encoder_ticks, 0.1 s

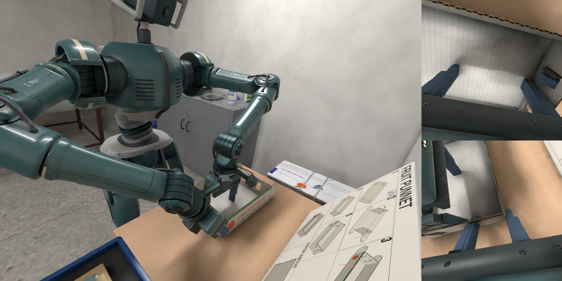R joints 85 39 -113 95 -66 34 -48, 471 -61 864, 6 61 -79, 100 -8 1, 46. L joints 91 13 -115 94 -91 65 79, 415 14 844, 0 0 -100, -4 -100 0, 110. Torso joints 409. Base. Camera 696 -373 1274, -61 68 -41, 72 69 9
3021,2489,766,3128,1294,2432,1504,46,3079,2193,736,3116,1014,2786,2947,110,409,0,0,2048

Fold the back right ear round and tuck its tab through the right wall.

3021,2494,769,3128,1300,2437,1501,56,3062,2191,726,3102,1001,2770,2951,110,408,0,0,2048
